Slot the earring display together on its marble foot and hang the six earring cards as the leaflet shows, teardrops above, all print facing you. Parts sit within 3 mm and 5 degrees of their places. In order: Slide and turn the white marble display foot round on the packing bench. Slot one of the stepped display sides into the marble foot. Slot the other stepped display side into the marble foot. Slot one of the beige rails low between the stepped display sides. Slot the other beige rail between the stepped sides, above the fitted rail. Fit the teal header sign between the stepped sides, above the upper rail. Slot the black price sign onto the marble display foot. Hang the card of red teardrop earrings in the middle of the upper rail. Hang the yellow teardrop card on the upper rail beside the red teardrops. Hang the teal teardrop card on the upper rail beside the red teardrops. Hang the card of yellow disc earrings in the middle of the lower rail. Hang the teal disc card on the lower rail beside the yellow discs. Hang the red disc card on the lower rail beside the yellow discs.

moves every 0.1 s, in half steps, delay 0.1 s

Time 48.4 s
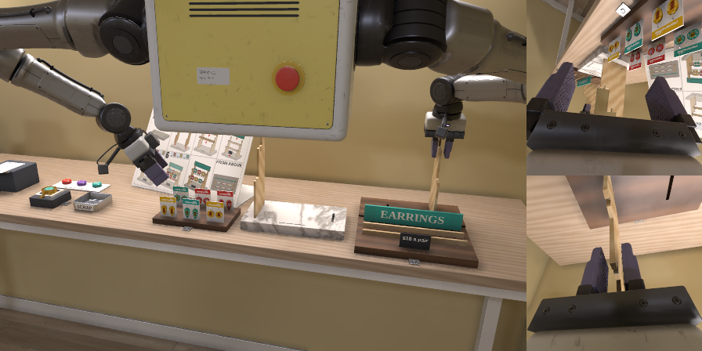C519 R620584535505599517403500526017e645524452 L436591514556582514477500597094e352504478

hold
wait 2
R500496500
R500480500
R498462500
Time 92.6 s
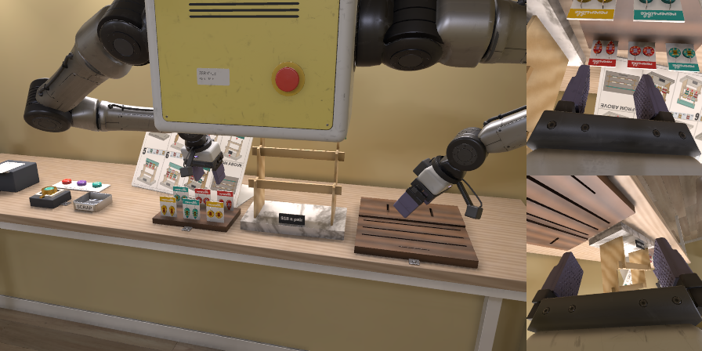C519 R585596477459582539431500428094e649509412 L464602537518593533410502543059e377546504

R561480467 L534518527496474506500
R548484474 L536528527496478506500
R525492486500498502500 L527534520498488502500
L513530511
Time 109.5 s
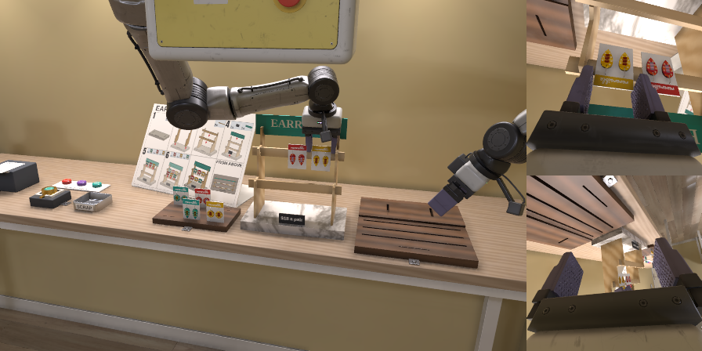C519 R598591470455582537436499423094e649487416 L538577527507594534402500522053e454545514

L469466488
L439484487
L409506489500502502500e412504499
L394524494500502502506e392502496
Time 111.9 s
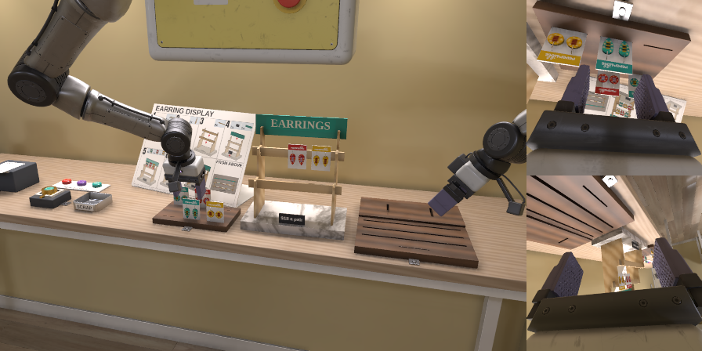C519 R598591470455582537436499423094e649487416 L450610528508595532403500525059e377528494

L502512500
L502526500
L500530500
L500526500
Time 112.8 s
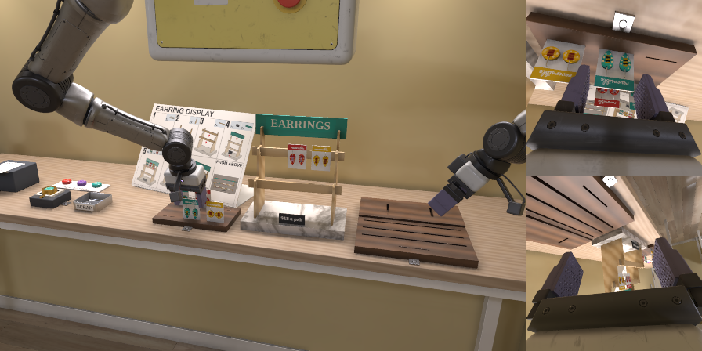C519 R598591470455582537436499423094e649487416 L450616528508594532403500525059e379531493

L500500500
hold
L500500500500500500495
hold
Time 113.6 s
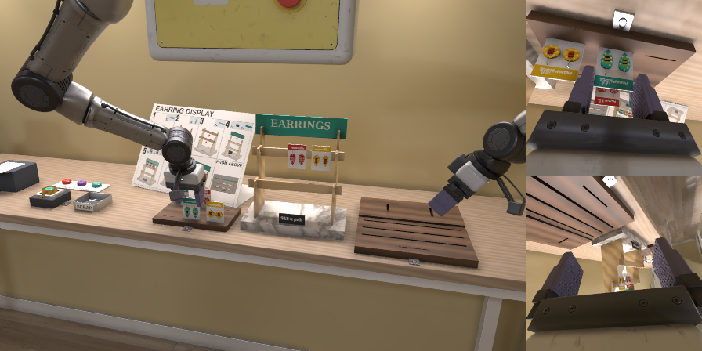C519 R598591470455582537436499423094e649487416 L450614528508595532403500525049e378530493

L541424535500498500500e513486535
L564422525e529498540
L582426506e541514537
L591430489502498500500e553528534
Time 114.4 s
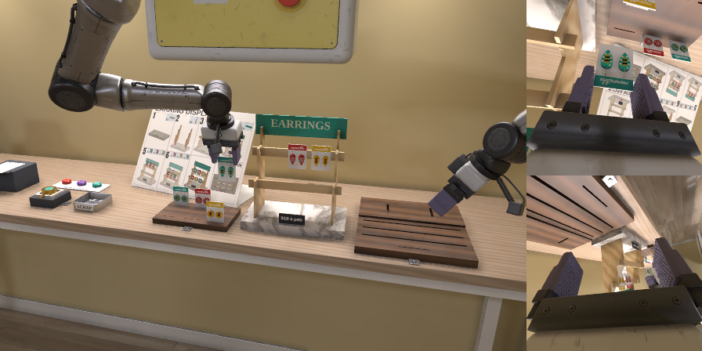C519 R598591470455582537436499423094e649487417 L478585530508594533403500524049e393534507

L602448484500498500500e602532534
L596458501e602522534
L585470521e590510533
L559488535
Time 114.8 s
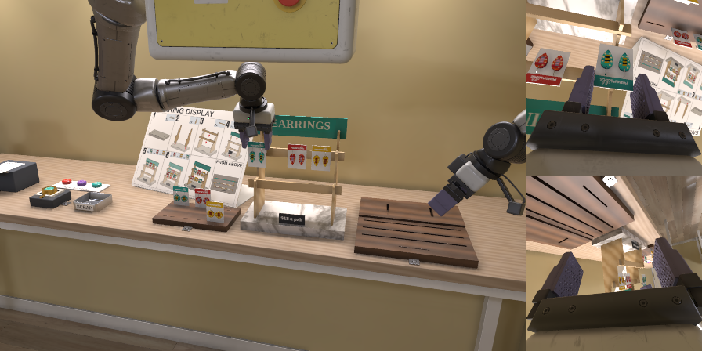C519 R598591470456582537436499423094e649487417 L498574527507594533403500522049e414540514

L533504537
L512508525
L501504510502500498500
L500500502
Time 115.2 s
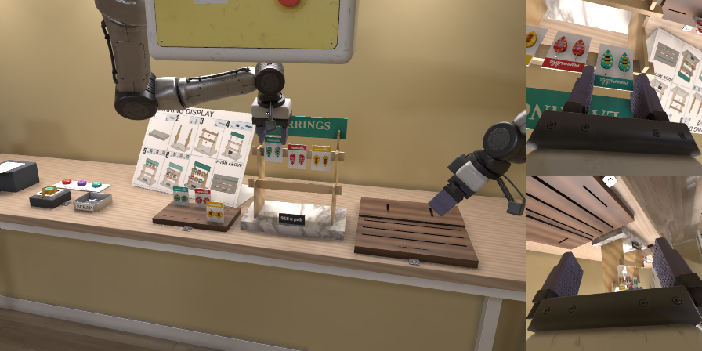C519 R598591470455582537436499423094e649487417 L507573534507594533403500522049e423540518

hold
L500500500
L500506500
L500510502
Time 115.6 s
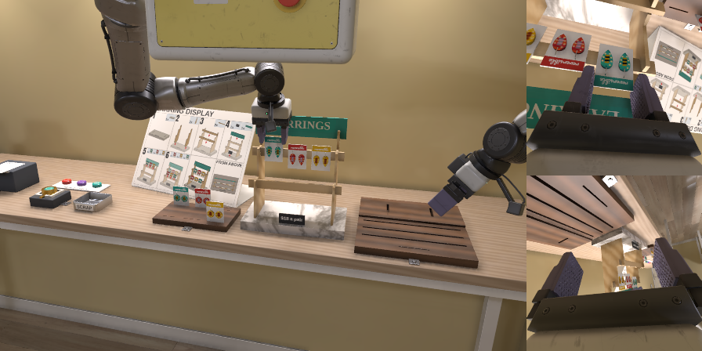C519 R598591470455582537436499423094e649487417 L507573534508594534403500522049e422540517

L500514502
L500514500
L498514500
L500512500
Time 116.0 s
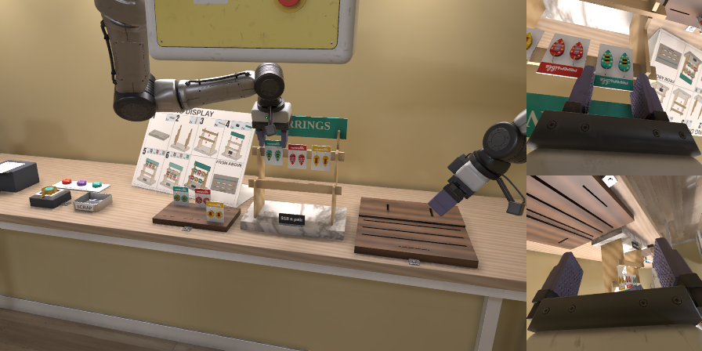C519 R598591470455582537436499423094e649487417 L507576534508594533403500522049e422541517

L500508500
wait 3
L500500500500500500510
L500500500500500500504
L498490496
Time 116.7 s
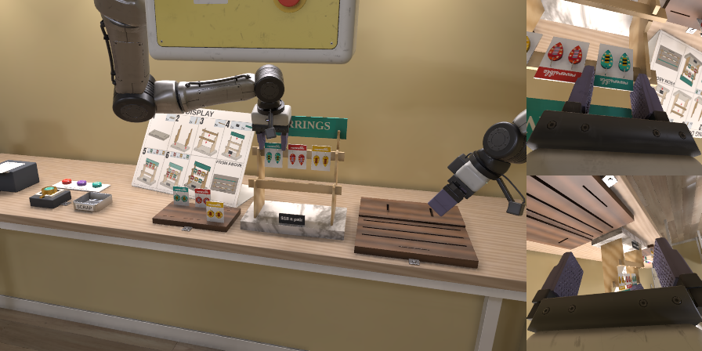C519 R598591470455582537436499423094e649487417 L507577534508594533403500522049e422541516

L499472492
L487468485
L470484478
L446514472498500502506e447496484
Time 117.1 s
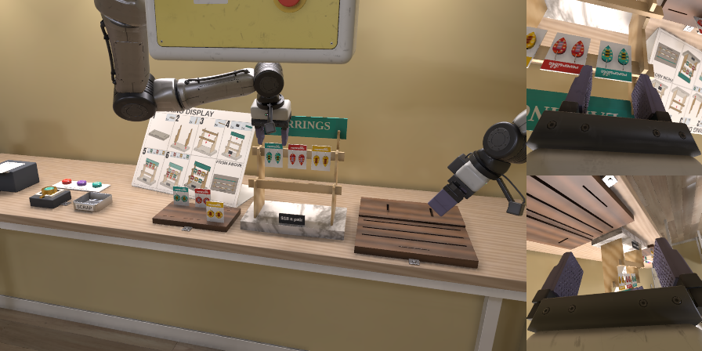C519 R598591470455582537436500423094e649487417 L506573532508594534403500522053e421541516

L430542472e426494472
L419562480500502500500
L417572482500502500500
L421576486498502500500
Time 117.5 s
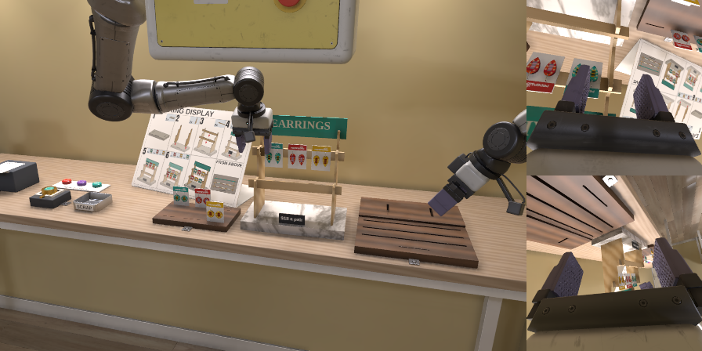C519 R598591470455582537436499423094e649487417 L495578528507594533403500523059e407540511

L423578490498502500500
L425578490498502500500
L427578490e450484468
L442572493500502500500
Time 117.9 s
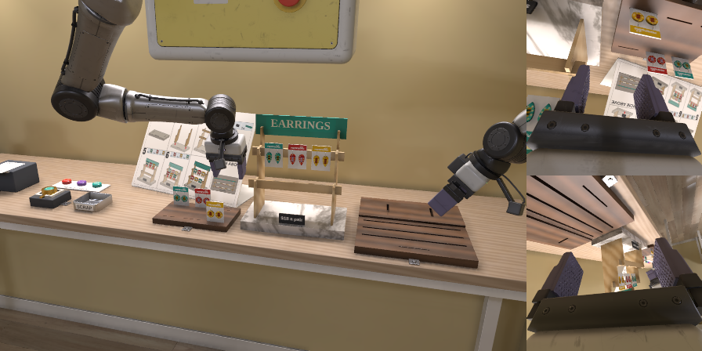C519 R598591470455582537436499423094e649487417 L476596525508595532403500524059e392537501

L464562497
L484542497
L496520498
hold
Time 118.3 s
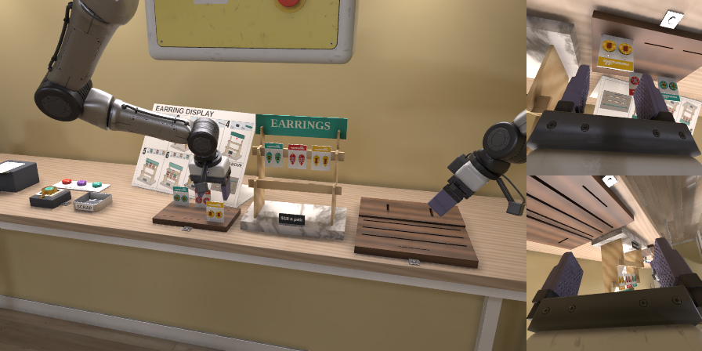C519 R598591470455582537436499423094e649487417 L467609524508595532403500525059e388537497

hold
hold
L500512500
L502524502
L500528500
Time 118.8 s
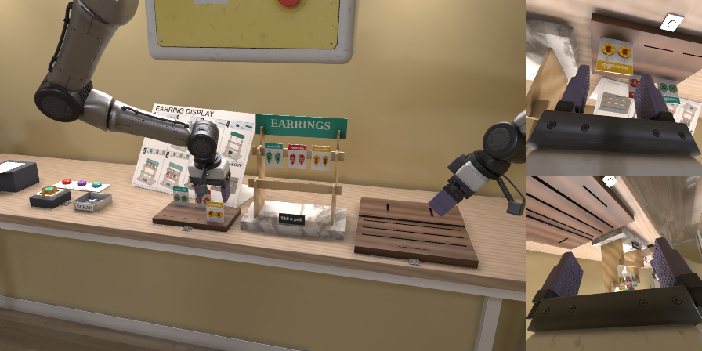C519 R598591470455582537436499423094e649487417 L467611524508594532403500525059e388537497

L500524500
L498516500
hold
hold
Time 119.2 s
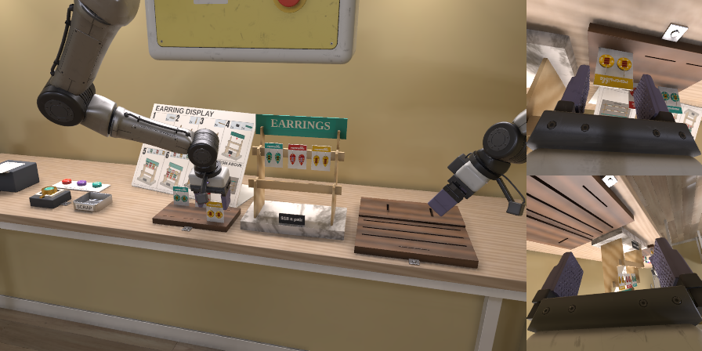C519 R598591470455582537436499423094e649487417 L467616524508595532403500525059e390539496

L500500500500500500495
hold
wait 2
L500498500500500500495
hold
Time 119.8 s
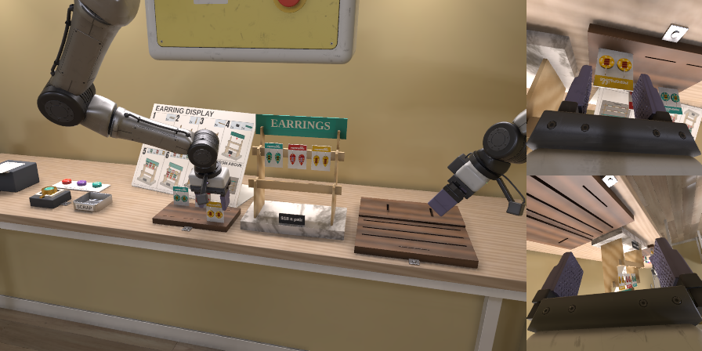C519 R598591470455582537436499423094e649487417 L467616524508595532403500525054e390539496

L500496500500500500495
L502482500
L508466499
L533454491e513500515
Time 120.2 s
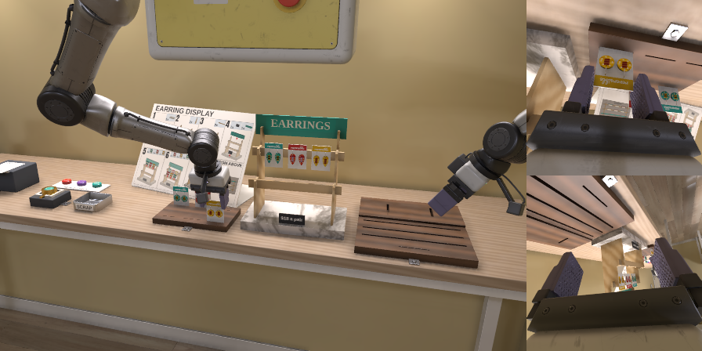C519 R598591470455582537436499423094e649487417 L467614524508595532403500525049e389539496

L560452483e535514519
L584454476500498500500e557532518
L598458476502498500500e575542516
L606460480502498500500e589542517
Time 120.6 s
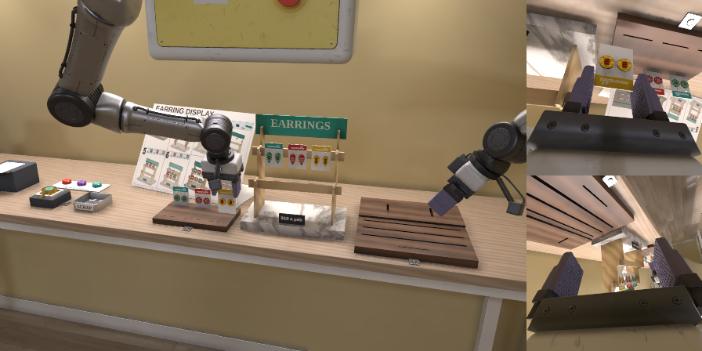C519 R598591470455582537436499423094e649487417 L476606521508595532403500525049e395541499

L608460484502498500500e597538518
L607462490e601532518
L607464494502498500500e605526518
L602470500e601518516
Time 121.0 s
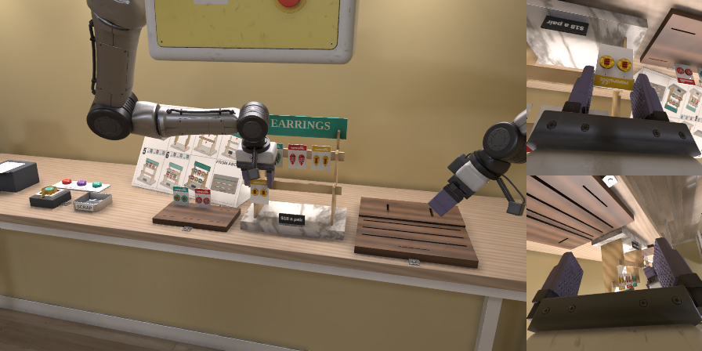C519 R598591470455582537436499423094e649487417 L498597517508594533403500523049e415549503

L590478507e591510515
L561494517
L534508525500500498500
L513510517
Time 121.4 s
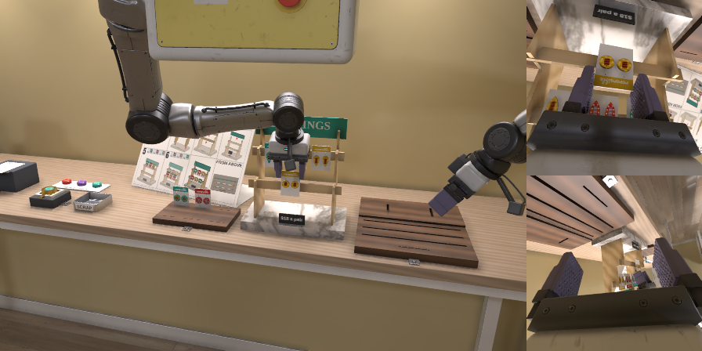C519 R598591470456582537436500423094e649487416 L519592518507594534403499522049e434552506

L504504506
hold
hold
L500504502
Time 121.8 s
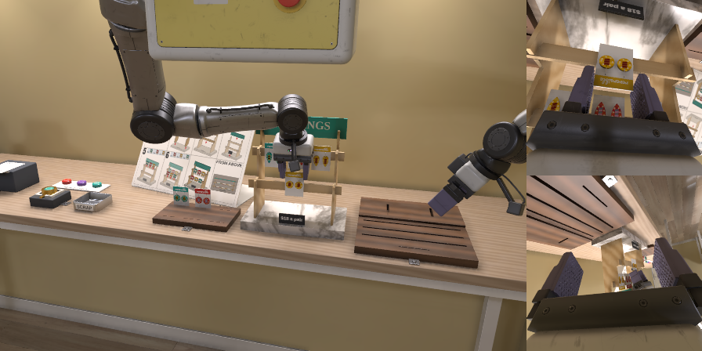C519 R598591470455582537436499423094e649487416 L521593521508594534403500522049e435552506

L500510502
L500514502
L500514500
L500514500
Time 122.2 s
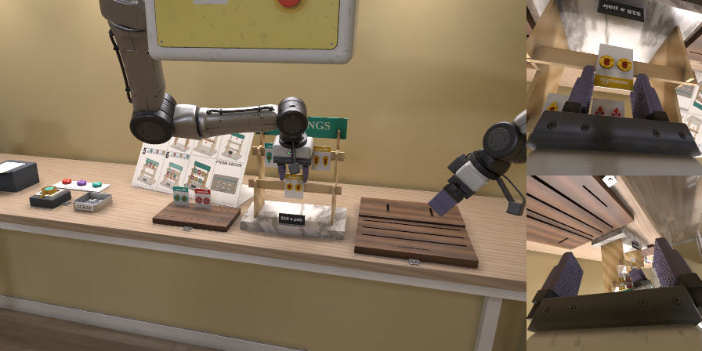C519 R598591470455582537436499423094e649487416 L521595521508594534403500522049e435552506

L500512500
L500508500
hold
hold
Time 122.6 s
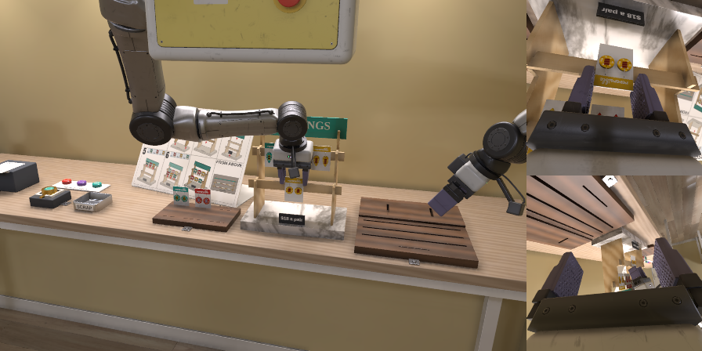C519 R598591470455582537436499423094e649487416 L521597521508594534403500522049e435553505

hold
L500500500500500500510
L500500500500500500504
L498488496
L499470492
L483460493
L458466499e461488511
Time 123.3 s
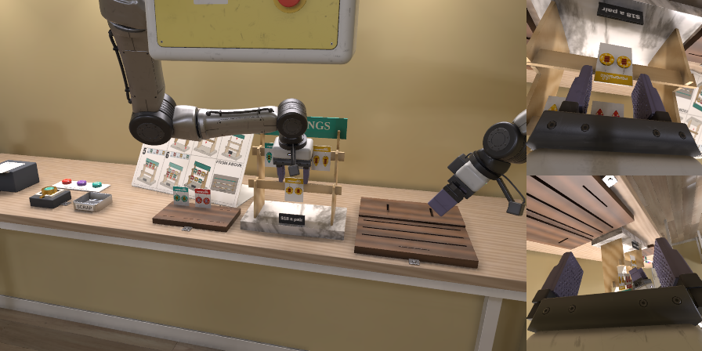C519 R598591470455582537436499423094e649487416 L520594520508594534403500523053e435552505

L427482508e431482509
L408496519e409476503
L396508526500500502506e398470496
L393514530e396466492
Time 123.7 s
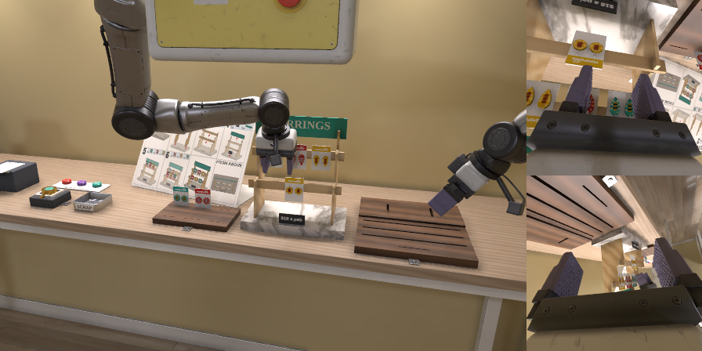C519 R598591470455582537436499423094e649487416 L507590522508594534403500523053e422549507

L395516532498502500500e398460490
L397518536e405456489
L398518542e413452487
L400520546e421450488
